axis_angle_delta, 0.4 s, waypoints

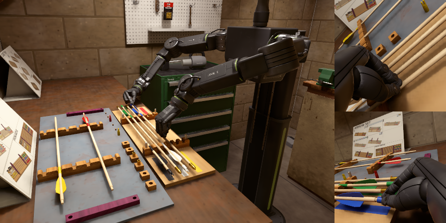R 581 -261 44, 15 87 -46, 97 -3 26, 0, tips 11 36 105, 15 41 105, 6 37 56, -9 35 50, -18 34 45. L 586 135 47, 1 0 -100, -100 -1 -1, 0, tips 13 -34 104, 21 -40 105, 5 -37 102, -8 -34 51, -18 -33 46. Base. Camera 917 848 445, -41 -84 -36, -90 43 1

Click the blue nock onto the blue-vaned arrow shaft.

right position: 0.2 0.5 -0.1; rotation: 0.01 0.89 0.46 0.2; thumb: 0.2 1.1 -0.3; index: 0.1 -0.8 -0.3; middle: 0.0 0.0 0.1; ring: 0.0 0.0 0.1; little: 0.1 0.0 0.1
left position: -0.1 0.0 -1.6; rotation: 0.01 0.98 -0.18 0.7; thumb: 0.0 -0.8 -0.2; index: -0.2 0.6 -0.2; middle: 0.1 -0.1 0.1; little: 0.0 0.0 0.0
base: 0.0 0.0 0.0
